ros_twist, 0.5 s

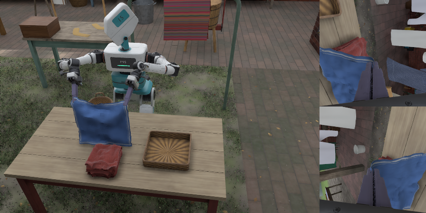R 704 -160 1130, 78 21 -59, -60 0 -80, 2. L 702 164 1130, 78 -19 -59, 60 1 80, 2. Base. Camera 1974 600 2106, -79 -14 -60, -15 99 -3

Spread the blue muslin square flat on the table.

right_twist: {linear: {x: -0.054, y: -0.001, z: -0.083}, angular: {x: 0.03, y: 0.13, z: 0.03}}
right_gripper: {position: 0.000}
left_twist: {linear: {x: -0.052, y: 0.000, z: -0.083}, angular: {x: -0.04, y: 0.11, z: -0.04}}
left_gripper: {position: 0.000}
cmd_vel: {linear: {x: 0.000, y: 0.000}, angular: {z: 0.000}}
